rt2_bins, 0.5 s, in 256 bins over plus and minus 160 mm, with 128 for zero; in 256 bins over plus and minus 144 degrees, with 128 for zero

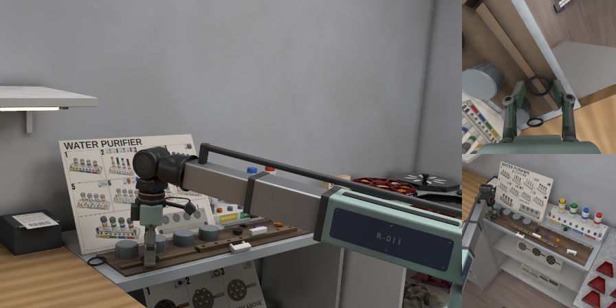R 723 294 24, 0 0 -100, -87 50 0, 52. Base. Camera -327 943 495, 75 -64 -17, -64 -77 6

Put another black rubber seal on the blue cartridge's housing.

0 128 128 127 128 128 128 137 128 128 128
